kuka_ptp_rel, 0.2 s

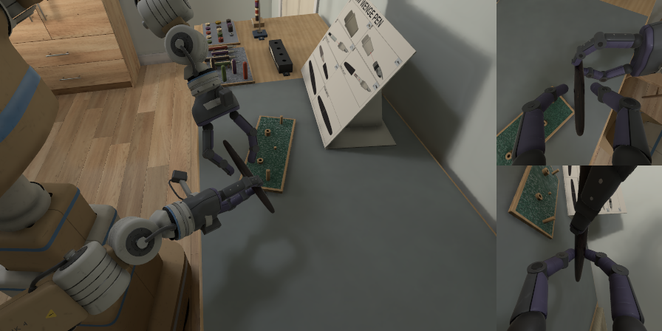R joints 36 20 -46 90 -14 -22 61, 573 -28 111, 73 63 -24, 41 -13 90, 10, tips 0 -13 145, 0 14 146. L joints 115 8 -131 84 -20 6 -145, 545 14 137, 39 -48 -79, -78 -62 0, 35, tips 0 26 146, 0 -25 146. Torso joints 459. Base. Camera 601 -396 560, -7 69 -72, 100 5 -5

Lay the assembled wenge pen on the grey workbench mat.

R: PTP_REL {A1 0.26, A2 0.22, A3 -2.09, A4 1.01, A5 3.03, A6 -2.01, A7 -6.11}
R: GRIP(0.1)
L: PTP_REL {A1 -0.97, A2 -0.72, A3 -0.20, A4 -1.19, A5 0.11, A6 0.15, A7 -0.24}
L: GRIP(35.1)
